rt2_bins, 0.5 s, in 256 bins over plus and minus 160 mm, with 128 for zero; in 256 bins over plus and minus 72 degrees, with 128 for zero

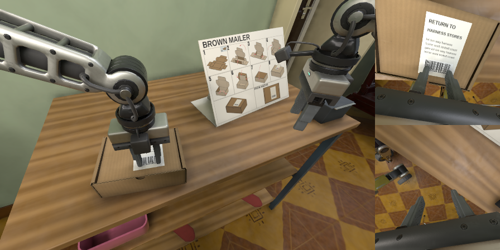R 429 -272 163, 0 0 -100, 94 -34 0, 56. L 360 94 85, 0 0 -100, 19 -98 0, 34. Base. Head 0 42. Camera 123 0 412, 74 0 -67, 0 -100 0

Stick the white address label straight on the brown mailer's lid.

0 129 128 128 128 128 128 124 127 128 121 128 128 128 177 128 128 128 128 128
